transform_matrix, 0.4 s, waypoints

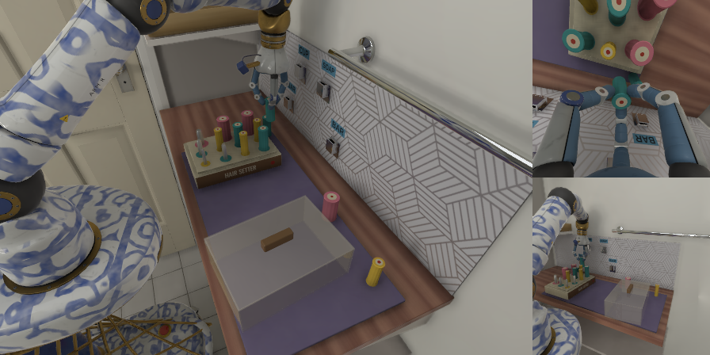R 500 383 144, -7 4 -100, -6 100 4, 21, tips 0 -19 145, 16 8 146, -16 9 145. Base. Camera 430 -358 523, 5 75 -66, 99 -10 -3
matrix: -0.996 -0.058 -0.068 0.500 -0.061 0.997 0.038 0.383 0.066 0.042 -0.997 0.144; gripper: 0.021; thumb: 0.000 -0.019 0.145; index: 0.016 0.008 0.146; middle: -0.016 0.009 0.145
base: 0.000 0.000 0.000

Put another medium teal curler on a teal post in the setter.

matrix: -0.989 -0.142 -0.047 0.438 -0.143 0.989 0.023 0.339 0.044 0.030 -0.999 0.205; gripper: 0.006; thumb: 0.000 -0.008 0.141; index: 0.001 0.000 0.138; middle: -0.001 0.001 0.137
